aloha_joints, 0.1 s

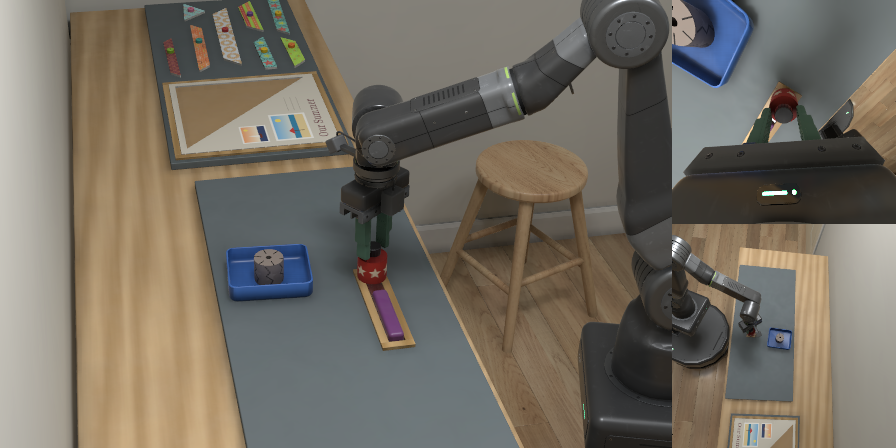R joints -5 26 87 0 67 -140, 522 -22 81, 0 0 -100, -56 -83 0, 36. Torso joints 349. Camera 406 1425 1047, 10 -84 -54, -99 -13 1
[-0.096, 0.450, 1.512, -0.004, 1.175, -2.447, 0.33, 0.349]

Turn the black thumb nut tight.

[-0.096, 0.450, 1.511, -0.004, 1.177, -2.446, 0.00, 0.349]
